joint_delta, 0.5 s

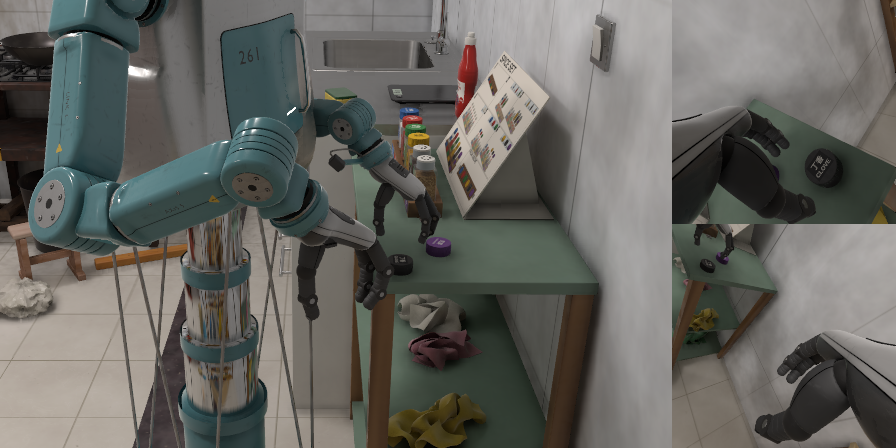R joints 17 34 4 103 65 -95 -47, 422 -308 213, 0 0 -100, 50 86 0, 54, tips 15 12 124, 21 81 126, 4 81 125. L joints -31 -5 -8 127 -18 -59 16, 277 196 65, 1 0 -100, -98 -19 0, 64, tips 15 -7 125, 21 -86 125, 4 -86 125. Torso joints 480. Base. Camera 806 -1019 680, -44 80 -41, 87 49 1

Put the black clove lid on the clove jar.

R500500500499500500499499t500501500i500500500m500500500 L542665432484615499496501t501500500i500500500m500500500 B500500500
